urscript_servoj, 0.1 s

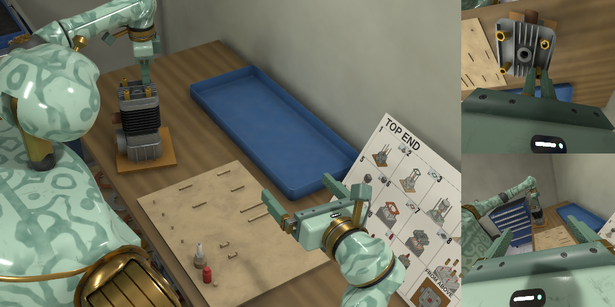R joints 25 51 5 122 -76 73 -57, 424 -199 389, 24 97 -7, 97 -24 -9, 110. L joints 93 57 -75 65 124 -121 18, 551 486 224, 0 1 -100, 50 87 1, 11. Torso joints 310. Base. Camera -153 -722 1109, 49 60 -64, 77 -64 -1
servoj([0.4439, 0.8883, 0.0935, 2.1311, -1.3348, 1.2736, -0.9884]) # right
rq_move(0) # right
servoj([1.6165, 0.9969, -1.3152, 1.1302, 2.1626, -2.1140, 0.3181]) # left
rq_move(229) # left
set_torso([0.310])
set_base([0.000, 0.000, 0.0000])

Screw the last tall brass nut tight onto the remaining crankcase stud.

servoj([0.4426, 0.8884, 0.0949, 2.1314, -1.3343, 1.2740, -0.9889]) # right
servoj([1.6095, 1.0021, -1.3032, 1.1387, 2.1610, -2.1107, 0.2665]) # left
rq_move(255) # left
set_base([0.000, 0.000, -0.0005])
